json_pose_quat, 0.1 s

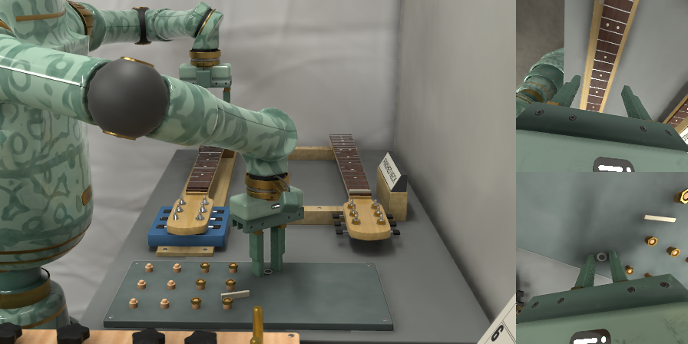R 486 -185 12, 0 0 -100, -80 -60 0, 26. L 343 313 141, 0 0 -100, 100 0 0, 75. Base. Camera 502 -1183 469, -3 96 -29, 100 3 -1
{"right": {"position": [0.486, -0.185, 0.012], "rotation": [0.001, 0.894, -0.449, 0.002], "gripper": 0.026}, "left": {"position": [0.343, 0.313, 0.141], "rotation": [0.001, -0.708, -0.706, -0.002], "gripper": 0.075}, "base": [0.000, 0.000, 0.000]}

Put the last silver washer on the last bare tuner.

{"right": {"position": [0.485, -0.185, 0.012], "gripper": 0.000}, "left": {"position": [0.343, 0.314, 0.141]}}
